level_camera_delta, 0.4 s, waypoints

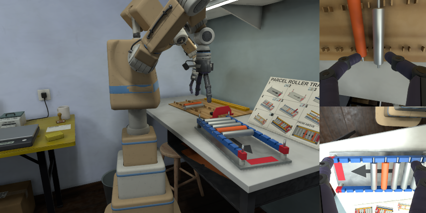R 175 183 895, 0 100 0, -15 0 99, 126, tips 0 -74 146, 0 74 147. L 243 299 1573, -7 99 14, 41 16 -90, 39, tips 0 28 146, 0 -27 146. Base. Camera 428, -1 24 97, 100 3 0

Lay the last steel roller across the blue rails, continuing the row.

Ri500500500 L500591499501501499500t500500500i500501500 B500500500
